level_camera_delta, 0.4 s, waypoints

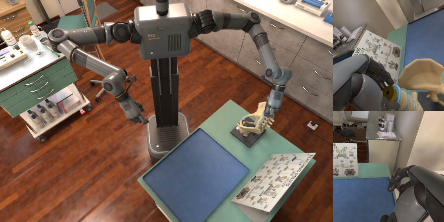R -136 914 606, 43 89 17, 26 6 -96, 28, tips 17 16 108, 27 77 109, 6 43 74, -13 40 67. L 537 1092 746, -1 100 -1, 25 1 97, 33, tips 18 -23 123, 26 -72 125, 6 -72 124, -13 -41 59. Base. Camera 1389, -3 82 57, 100 3 0

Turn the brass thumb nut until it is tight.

R500500499500498500499t500500500i500500500m500500500r500500500 L499500499499432498501t499501500i500500500m500500500r500501506 B500500500
